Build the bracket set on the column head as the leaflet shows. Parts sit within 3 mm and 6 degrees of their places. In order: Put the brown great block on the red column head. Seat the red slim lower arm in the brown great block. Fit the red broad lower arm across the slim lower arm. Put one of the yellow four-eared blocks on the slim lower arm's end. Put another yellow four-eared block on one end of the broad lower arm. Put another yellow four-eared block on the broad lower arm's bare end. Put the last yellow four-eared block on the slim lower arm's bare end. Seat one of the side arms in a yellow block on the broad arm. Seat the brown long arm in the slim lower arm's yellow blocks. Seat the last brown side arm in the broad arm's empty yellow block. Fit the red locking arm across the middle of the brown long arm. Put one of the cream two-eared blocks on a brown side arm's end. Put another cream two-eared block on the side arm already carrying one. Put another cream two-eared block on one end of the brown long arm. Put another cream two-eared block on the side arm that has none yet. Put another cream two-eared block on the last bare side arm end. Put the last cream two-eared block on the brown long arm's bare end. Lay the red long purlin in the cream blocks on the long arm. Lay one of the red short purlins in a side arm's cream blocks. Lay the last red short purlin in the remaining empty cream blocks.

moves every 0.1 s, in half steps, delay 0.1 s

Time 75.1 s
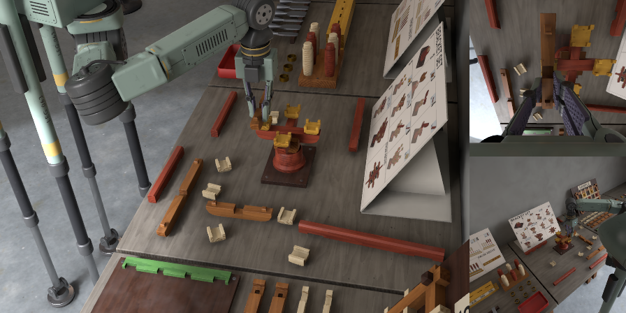C538 R500695537500600500596500473019e425648490

hold
R500500500
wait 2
R501504498
R499506497
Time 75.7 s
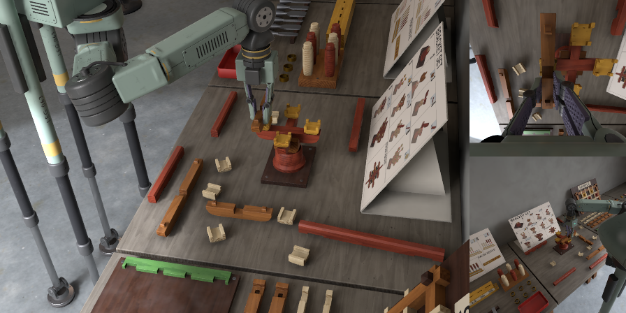C538 R500696537500600500596500473019e425649490

R499510497
R500510500
R500512500
R500512500
